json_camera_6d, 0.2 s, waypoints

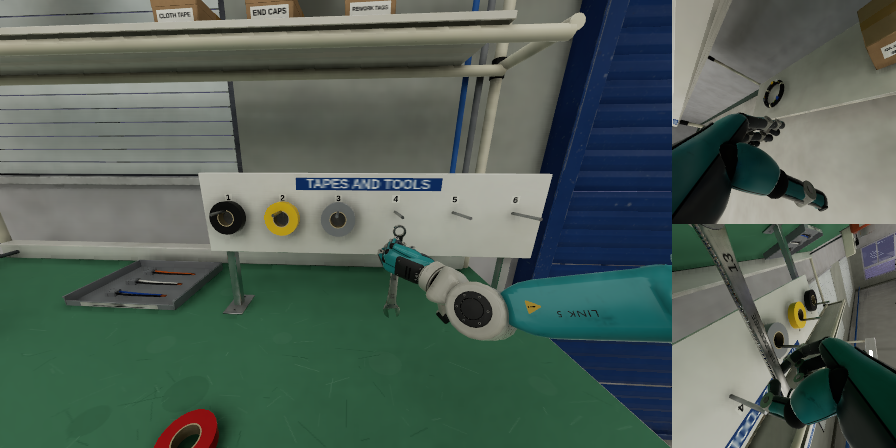R 105 38 391, 14 -46 87, -99 -4 14, 3, tips 12 20 72, 12 38 72, 4 29 42, -6 26 38, -14 27 34. L -215 473 121, 0 96 28, 67 21 -72, 63, tips 10 8 81, 14 -69 82, 3 -70 83, -8 -70 80, -19 -69 68. Head -42 16. Camera 1218, 0 -96 -28
{"right": {"position": [0.105, 0.038, 0.391], "rotation": [0.034, 0.885, 0.464, -0.989, -0.036, 0.142], "gripper": 0.003, "thumb": [0.012, 0.020, 0.072], "index": [0.012, 0.038, 0.072], "middle": [0.004, 0.029, 0.042], "ring": [-0.006, 0.026, 0.038], "little": [-0.014, 0.027, 0.034]}, "left": {"position": [-0.215, 0.473, 0.121], "rotation": [0.746, -0.184, 0.640, 0.666, 0.206, -0.717], "gripper": 0.063, "thumb": [0.010, 0.008, 0.081], "index": [0.014, -0.069, 0.082], "middle": [0.003, -0.070, 0.083], "ring": [-0.008, -0.070, 0.080], "little": [-0.019, -0.069, 0.068]}, "head": [-0.729, 0.280]}

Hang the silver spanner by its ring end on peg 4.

{"right": {"position": [0.113, 0.026, 0.387], "rotation": [0.019, 0.861, 0.509, -0.999, -0.006, 0.047], "gripper": 0.000, "thumb": [0.012, 0.025, 0.070], "index": [0.013, 0.033, 0.070], "middle": [0.004, 0.029, 0.042], "ring": [-0.006, 0.026, 0.038], "little": [-0.014, 0.027, 0.034]}, "left": {"position": [-0.215, 0.473, 0.122], "rotation": [0.746, -0.185, 0.640, 0.666, 0.207, -0.716], "gripper": 0.063, "thumb": [0.010, 0.008, 0.081], "index": [0.014, -0.069, 0.082], "middle": [0.003, -0.070, 0.083], "ring": [-0.008, -0.070, 0.080], "little": [-0.019, -0.069, 0.068]}, "head": [-0.729, 0.280]}
